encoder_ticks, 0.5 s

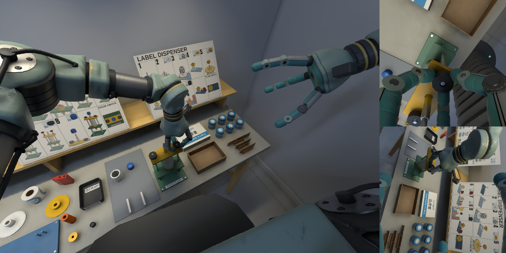R joints 27 126 -31 124 -23 56 146, 338 -330 1272, 38 71 -60, 90 -15 40, 142, tips 0 -82 147, 71 41 147, -71 41 147. L joints 105 -5 -116 87 -94 76 -47, 445 -100 1022, 0 0 -100, -36 -93 0, 24, tips 0 20 146, 17 -10 146, -18 -9 146. Torso joints 464. Base. Camera 100 -31 1499, 64 -23 -74, -34 -94 0
2352,3479,1694,3454,1791,2689,3710,142,0,-82,147,71,41,147,-71,41,147,3243,1987,734,3042,983,2918,1511,24,0,20,146,17,-10,146,-18,-9,146,464,0,0,2048

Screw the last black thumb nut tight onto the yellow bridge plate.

2351,3478,1694,3453,1791,2689,3710,142,0,-82,147,71,41,147,-71,41,147,3241,1989,738,3044,975,2923,1755,29,0,23,147,19,-12,146,-21,-11,146,464,0,0,2048
